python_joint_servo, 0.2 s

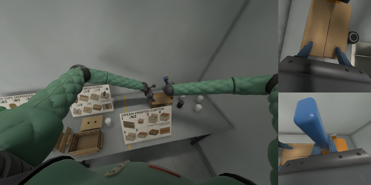R joints 84 44 -117 113 7 -73 -107, 824 -216 1066, 86 -16 -49, 16 -83 54, 22. L joints 77 22 -114 85 90 -28 -19, 789 -93 900, 10 -54 -83, -98 -19 0, 76. Torso joints 916. Base. Camera 144 4 1674, 67 6 -74, 9 -100 0
right.servo_j([1.464, 0.773, -2.034, 1.969, 0.119, -1.270, -1.873])
right.gripper.move(0.022)
left.servo_j([1.340, 0.377, -1.993, 1.479, 1.577, -0.482, -0.333])
left.gripper.move(0.076)
torso.move(0.916)
base.move(0.000, 0.000, 0.000)

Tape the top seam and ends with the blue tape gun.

right.servo_j([1.456, 0.723, -2.036, 1.964, 0.124, -1.333, -1.889])
right.gripper.move(0.000)
left.servo_j([1.335, 0.369, -1.999, 1.470, 1.572, -0.483, -0.327])
left.gripper.move(0.078)
base.move(0.000, 0.000, -0.001)
